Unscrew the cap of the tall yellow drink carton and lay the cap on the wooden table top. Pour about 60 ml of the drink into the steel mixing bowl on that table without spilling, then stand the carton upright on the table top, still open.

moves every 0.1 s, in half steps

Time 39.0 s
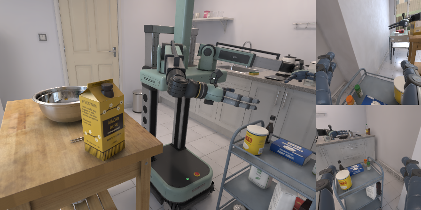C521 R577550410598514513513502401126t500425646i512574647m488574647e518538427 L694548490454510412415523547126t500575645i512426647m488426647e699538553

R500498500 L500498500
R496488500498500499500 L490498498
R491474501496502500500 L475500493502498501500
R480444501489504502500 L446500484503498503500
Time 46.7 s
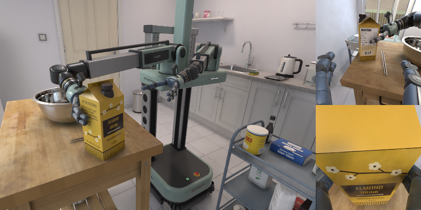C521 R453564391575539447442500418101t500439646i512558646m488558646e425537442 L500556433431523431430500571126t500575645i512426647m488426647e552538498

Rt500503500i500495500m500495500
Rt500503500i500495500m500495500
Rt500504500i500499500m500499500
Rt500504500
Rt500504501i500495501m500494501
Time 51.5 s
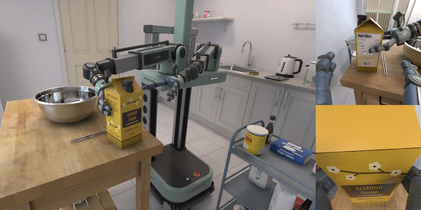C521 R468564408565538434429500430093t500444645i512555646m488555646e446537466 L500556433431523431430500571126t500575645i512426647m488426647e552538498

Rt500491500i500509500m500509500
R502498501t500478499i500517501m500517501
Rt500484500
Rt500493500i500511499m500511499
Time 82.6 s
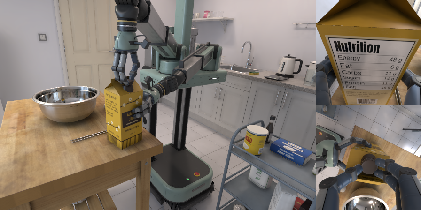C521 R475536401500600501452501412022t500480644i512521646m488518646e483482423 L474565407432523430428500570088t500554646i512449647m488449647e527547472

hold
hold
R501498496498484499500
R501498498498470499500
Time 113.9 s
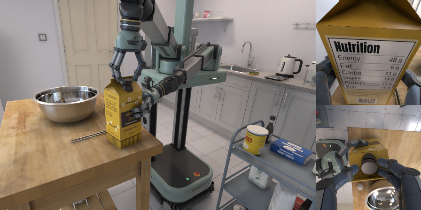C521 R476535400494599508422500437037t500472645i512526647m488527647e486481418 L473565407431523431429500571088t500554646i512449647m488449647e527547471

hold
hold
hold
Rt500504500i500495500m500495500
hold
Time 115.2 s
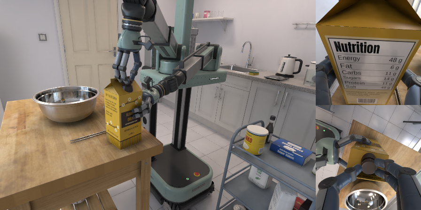C521 R476535400491599504457500410024t500479645i512519646m488520646e488482420 L473565407431523431429500570088t500554646i512449647m488449647e527547471

R503490503500422500500t500515494
R501490503500434500500t500516494
R502490501500456500500m500487495
hold
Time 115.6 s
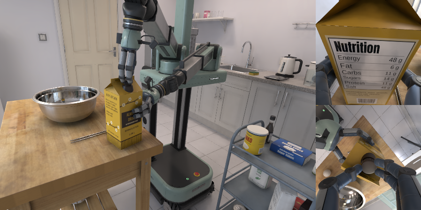C521 R476534400490599501490500400023t500479645i512519646m488520647e488481423 L474565407432523431429500570088t500554646i512449647m488449647e527547471

hold
hold
hold
Rt500512496i500490497m500490497
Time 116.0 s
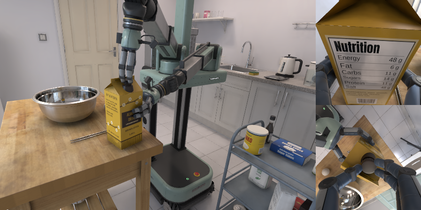C521 R476534400490599501492500400023t500479645i512519646m488520647e488481423 L474565407432523431429501570088t500553646i512449647m488449647e527547471

Rt500504499i500497499m500497499
Rt500499500i500501500m500501500
R501494503499504502500t500497500i500503500m500503500
R501496503499520502500t500496500i500505500m500505500
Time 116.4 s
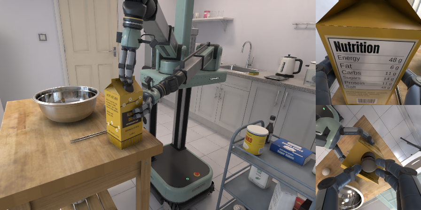C521 R476534400490599501491500400028t500477645i512522647m488522647e488481423 L474565407432523431429501570088t500553646i512448647m488448647e527547471

R502500501500538500500t500496500
R502502501500560500500t500496500
R502502501500574500500t500496500
R502502501500582500500t500499500i500501500m500501500
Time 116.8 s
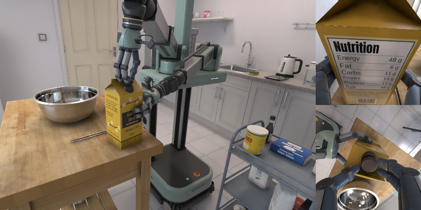C521 R476534400490599504459500409035t500473645i512525647m488526647e488481421 L474565407432523431429500570088t500553646i512448646m488448647e527547471

R503502499500584500500
R503502499500578500500
R503502499500566500500t500499501
R502500501500544500500
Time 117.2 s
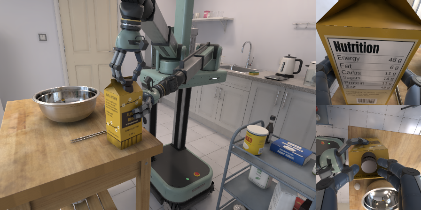C521 R476535400493599508425500434036t500473645i512526647m488526647e487481419 L473565407432523431429500570088t500553646i512448646m488448647e527547471

hold
hold
hold
hold
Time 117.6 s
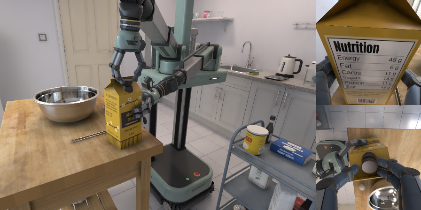C521 R475535400494599508421500439037t500472646i512526647m488526647e486481418 L473565407431523431429500570088t500553646i512448647m488448647e527547471

Rt500506500i500494500m500494500
R502498501500498500500
Rt500506500m500494500
R503498499500494500500t500502499i500498499m500498499
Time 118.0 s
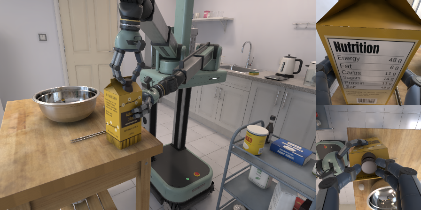C521 R475535400494599508421500438027t500478646i512522647m488521647e486481418 L473565407431523431429500570088t500553646i512448646m488448647e527547471

R504498500500482500500t500506497i500495498m500495498
R504498501500464500500t500512496i500491497m500492497
R504496501500442500500t500514494i500489496m500490496
R504494501500426500500t500513495i500489496
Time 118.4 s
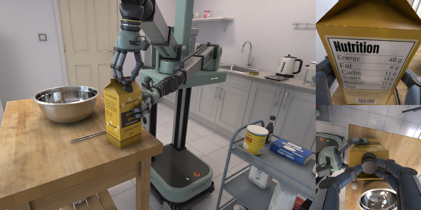C521 R475535400492599507437500423024t500480645i512521646m488520646e487482419 L473565407431523431429500570088t500553646i512448646m488448647e527547471

R504494501500416500500t500513495i500487496m500489496
R504492501500414500500t500514495i500487496m500488497
R504492501500422500500t500515494i500486495m500487496
R502490501500434500500
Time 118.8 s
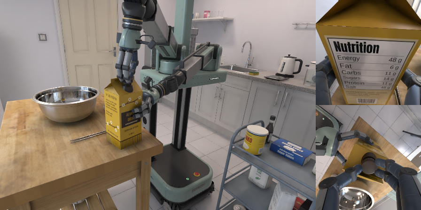C521 R475534400490599502478500402023t500480645i512521646m488519646e488481422 L473565407431523431429500570088t500553646i512448646m488448647e527547471

R502492501499456502500i500486496m500488496
hold
hold
hold
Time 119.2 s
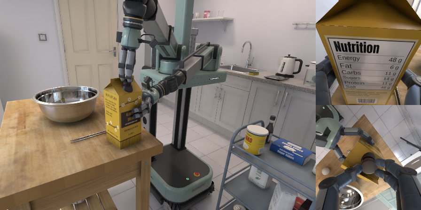C521 R475533400489599501492500400023t500480645i512521646m488519646e488481423 L473565407431523431429500571088t500553646i512448646m488448647e527547471

hold
R502494501
R502488501
R504476501496500500500
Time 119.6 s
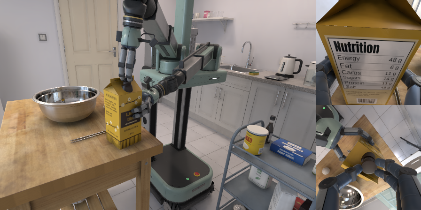C521 R475533400489599501492500400023t500480645i512521646m488519646e488480423 L473565407431523431429500571088t500553646i512448646m488448647e527547471

R504464501490500503500
R502450507481500506500
R498442516473500509500
R490446537471500508500
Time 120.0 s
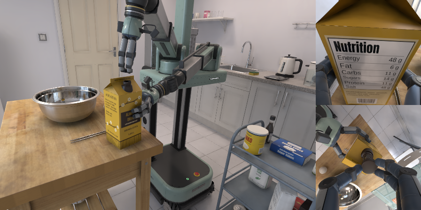C521 R475525402486599490492489401023t500480645i512521646m488519646e490475428 L473565407431523431429500571088t500553646i512448646m488448647e527547471

R483460556476500508500
R480474559483500506500
R484484547488500504500
R491490529
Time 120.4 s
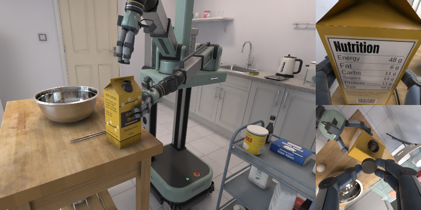C521 R472521410483596480493478403023t500480645i512521646m488519646e489472443 L473565407431523431429500571088t500553646i512448646m488448647e527547471

hold
hold
hold
R498492512497502501500 L506500500t500473499i500523499m500522499
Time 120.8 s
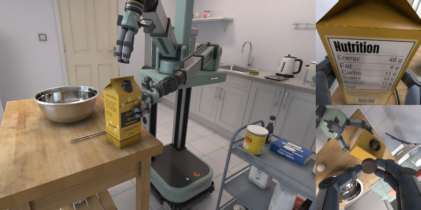C521 R471520411483596479493478403023t500480645i512521646m488519646e489472445 L473565407431523431429500571088t500553646i512448646m488448647e527547471

R489488528493502502500 L506496500t500491500i500508500m500508500
R476492557488506504500 Lt500501500i500499500m500499500
R465504583485508505500 Lt500502500i500497500m500497500
R460532596488510504500 Lt500503500i500495500m500495500
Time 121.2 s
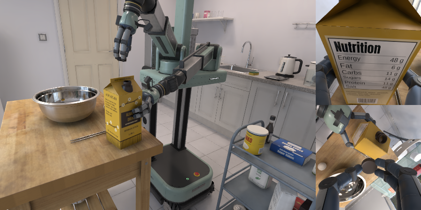C521 R468520418481595474491472404023t500480645i512521646m488519646e488473455 L473565407431523431429500571094t500558645i512446646m488446647e527547471

R460560596493510502500 Lt500515500i500483500m500483500
R463588587503510499500 Lt500518500i500481500m500481500
R466604575508510495500 Lt500513500
R472614564514510492500 Lt500506500
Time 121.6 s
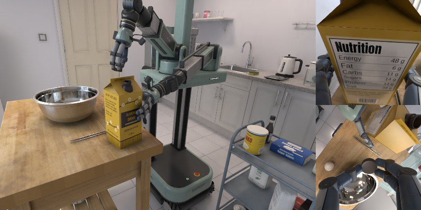C521 R460534434480595475485472405023t500480645i512521646m488519646e484484469 L474565407431523431429500570126t500575645i512426646m488426646e527547471

R474618557516508491500 Lt500501500
R477622551519508490500 L505496504
R478622547519508488500 L511494506t500499500
R479624544522508487500 L518490515t500499500
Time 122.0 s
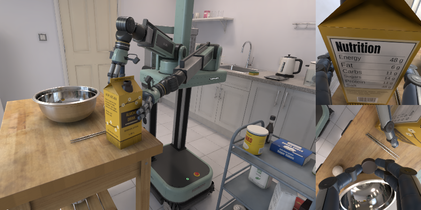C521 R456555443485598486479483404023t500480645i512521646m488519646e478499472 L474565408431523431429500570126t500575646i512426646m488426647e527546472

R483624540522508487500 L525486524
R484624537523506485500 L537480537
R485620533520506486500 L550476549
R489610524515504489500 L566470563
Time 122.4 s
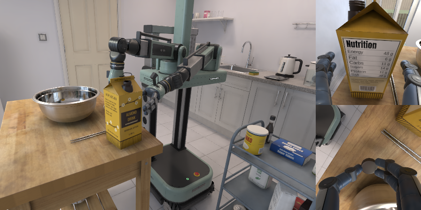C521 R453576449493600498474497403023t500480645i512521646m488519646e472515471 L480562414431523431429500570126t500575646i512426646m488426647e532544477

R494596517 L580464571
R499578508505502498500 L600462559500496500500
R500560504 L617464535500490500500
R502544501 L627468503500486500500
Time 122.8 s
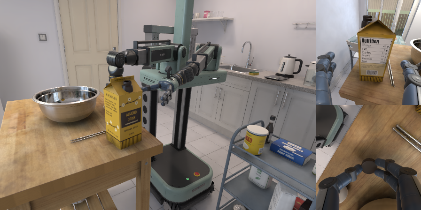C521 R453589450495600501473500404023t500480645i512521646m488519646e470526470 L496556422434523429427500568126t500575646i512426646m488426647e545539488

R502530501500500500500 L633474477500482500500
R502518501 L636478462500480500500
R502510501 L636480457500478500500
L637478455499478502500
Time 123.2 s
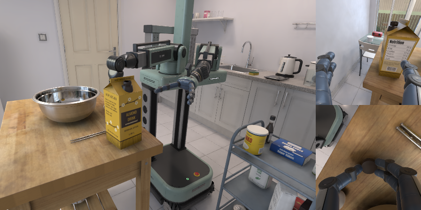C521 R453592450496600501473500404023t500480645i512521646m488519646e470529470 L518553416442523422420500560126t500575646i512426646m488426647e559536488

L636478457500478500500
L636478457500478500500
L636478457500478500500
L637480455500478500500
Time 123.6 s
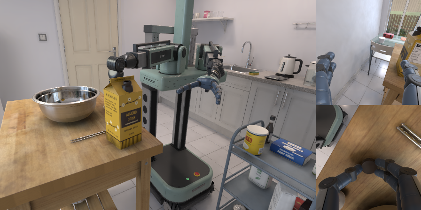C521 R453593450496600501473500404023t500480645i512521646m488519646e470530470 L540549409452523416413500550126t500575646i512426646m488426647e573533486

L635480455500478500500
L631480458500478500500
L624480461500480500500
L599484469500484500500
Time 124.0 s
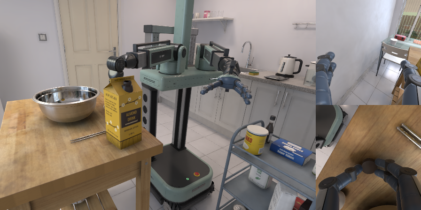C521 R453593450496600501473500404023t500480645i512521646m488519646e470530470 L562546402462523411408500539126t500575646i512426646m488426647e585531482

Rt500515495i500485495 L572488478500488500500
L541494488
L519496494
hold
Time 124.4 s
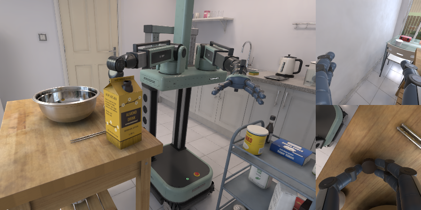C521 R453593450496600501473500404023t500479645i512520646m488519646e470530470 L568545399465523409407500536126t500575646i512426646m488426647e590530480

hold
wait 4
L499498502
hold
hold
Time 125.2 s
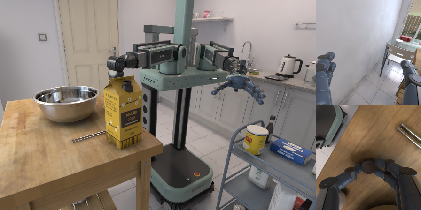C521 R453593450496600501473500404023t500479645i512520646m488519646e470530470 L568545399465523409407500536126t500575646i512426646m488426647e590530480

hold
Rt500512496i500489496m500491497
Rt500504499i500496499m500497499
Rt500499500i500501500m500501500
Rt500497500i500503500m500503500
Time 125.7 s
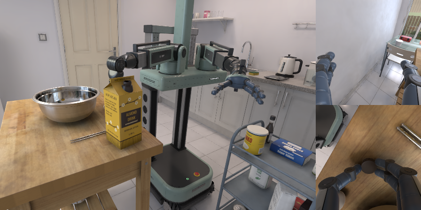C521 R453593450496600501473500404027t500477645i512522647m488520646e470530470 L568545399465523409407500536126t500575646i512426646m488426647e590530480

Rt500495500i500505500m500505500
Rt500483500i500517500m500518500
Rt500473500i500527500m500528500
Rt500466500i500534500m500535500
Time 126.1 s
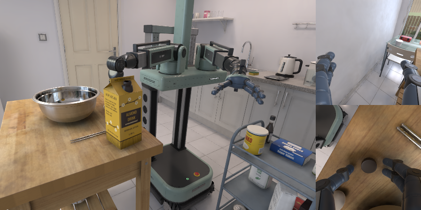C521 R453593450496600501473500404067t500457646i512542647m488541647e470530470 L568545399465523409407500536126t500575646i512426646m488426647e590530480

Rt500464500i500537500m500538500
Rt500476500m500526500
Ri500515499m500515499
Rt500495499i500504499
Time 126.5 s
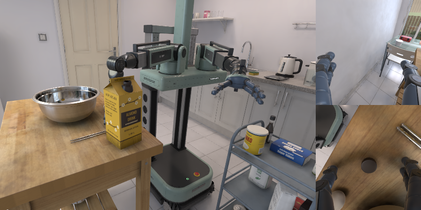C521 R453593450496600501473500404126t500428646i512574647m488573647e470530470 L568545399465523409407500536126t500575646i512426646m488426647e590530480

hold
hold
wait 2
R502496501
R502492501
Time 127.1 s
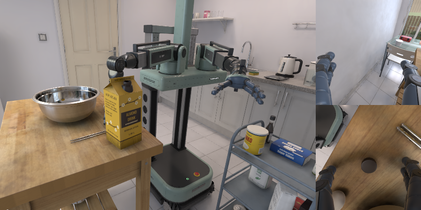C521 R453593450496600501473500404126t500425645i512574647m488574647e470530470 L568545399465523409407500536126t500575646i512426646m488426647e590530480

R502484501
R502470501
R502454501
R502432501
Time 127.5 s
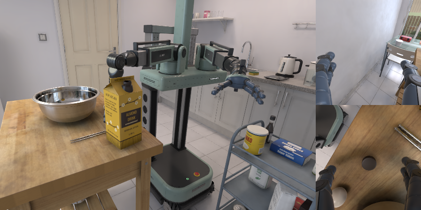C521 R453589450496600501473500404126t500425645i512574647m488574647e470527470 L568545399465523409407500536126t500575646i512426646m488426647e590530480

R501416498499502497500
R499414491491508490500
R495422485484514481500
R493440480476520472500
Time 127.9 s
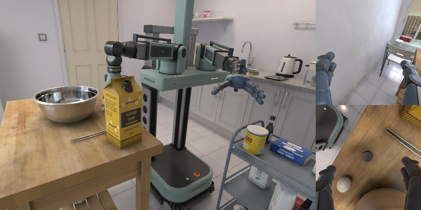C521 R452576449500600498470498405126t500425645i512574647m488574647e467517471 L568545399465523409407500536126t500575646i512426646m488426647e590530480

R492454476474522467500
R493464474473522464500
R493466474473522464500
R492466476474520462500
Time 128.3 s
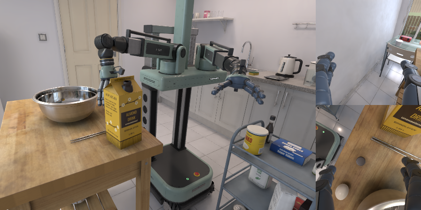C521 R451569445518597482457491410126t500425645i512574647m488574647e458513474 L568545399465523409407500536126t500575646i512426646m488426647e590530480

R492468476472520462500
R493468474472518460500
R493470474472518460500
R493468474474516460500
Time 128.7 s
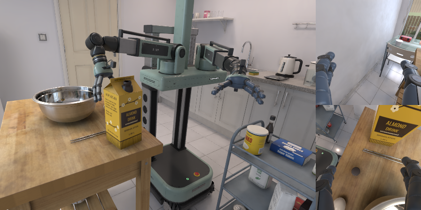C521 R450564440535587465446488417126t500425645i512574647m488574647e448513478 L568545399465523409407500536126t500575646i512426646m488426647e590530480

R493470474475516459500
R493470474475514459500
R493470474475514459500
R491470473475512459500
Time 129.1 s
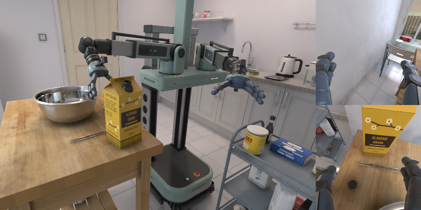C521 R449559435550571450436491424126t500425645i512574647m488574647e439517481 L568545399465523409407500536126t500575646i512426646m488426647e590530480

R493470474476512457500
R493472472476510457500
R495474474477508459500
R497478480482506468500
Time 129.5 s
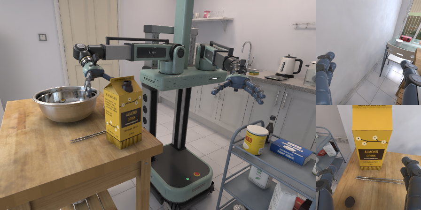C521 R448554430561549438430497428126t500425645i512574647m488574647e431524482 L568545399465523409407500536126t500575646i512426646m488426647e590530480

R499484487487504478500
R500488494
R501494498496502494500
hold
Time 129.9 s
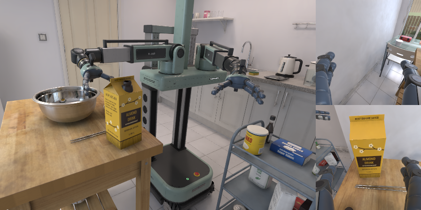C521 R448552428564540435429500430126t500425645i512574647m488574647e429527482 L568545399465523409407500536126t500575646i512426646m488426647e590530480

hold
hold
R510502491t500505500i500495500m500495500
R520508480
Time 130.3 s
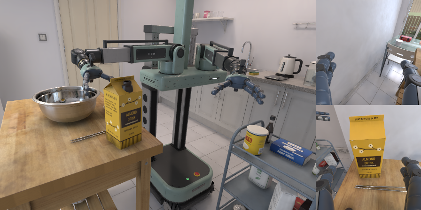C521 R448552428564539434428500430126t500426646i512572647m488573647e429527483 L568545399465523409407500536126t500575646i512426646m488426647e590530480

R540520462t500505500i500495500m500496500
R556532446500502500500t500501500i500499500m500499500
R567538435t500507502i500495501m500495501
R570538432t500502501i500498501m500498501
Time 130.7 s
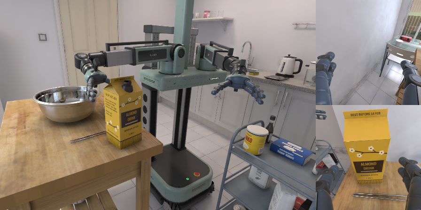C521 R455557420564539434428500430119t500432646i512567647m488568647e436531477 L568545399465523409407500536126t500575646i512426646m488426647e590530480

R564534439t500509502i500492502m500493502
R556530446t500501500i500499500m500499500
R543524459t500507501i500494501m500494501
R533518470t500495498i500505498m500503498
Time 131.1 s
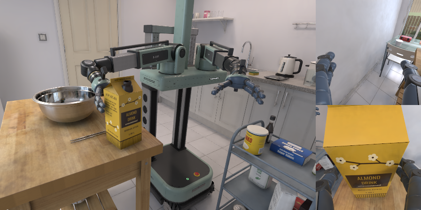C521 R464563411564539434428500431108t500438647i512562648m488563648e443536469 L568545399465523409407500536126t500575646i512426646m488426647e590530480

R523510479t500494498
R515504489
hold
R505500498i500501500
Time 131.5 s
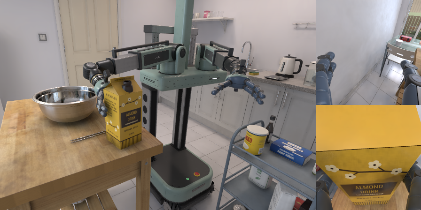C521 R467564408564539434428500431118t500432646i512567647m488567647e446537467 L568545399465523409407500536126t500575646i512426646m488426647e590530480

hold
hold
hold
Rt500506500i500495500m500495500
hold
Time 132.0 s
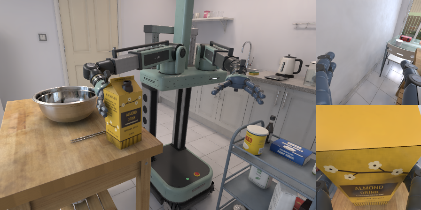C521 R467564408564539434428500431113t500435646i512565647m488564647e446537466 L568545399465523409407500536126t500575646i512426646m488426647e590530480

Ri500495500m500495500
Rt500502500i500495500m500495500
Ri500495500m500495500
Rt500502500i500495500m500495500
Rt500503500i500495500m500495500
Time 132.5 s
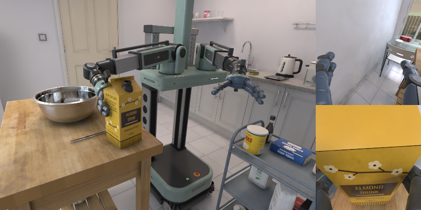C521 R467564408564539434428500431102t500438646i512558647m488557646e446537466 L568545399465523409407500536126t500575646i512426646m488426647e590530480

Rt500504500i500495500m500495500
Rt500504500i500495500m500495500
Rt500504500i500499500m500500501
Rt500499500m500499500
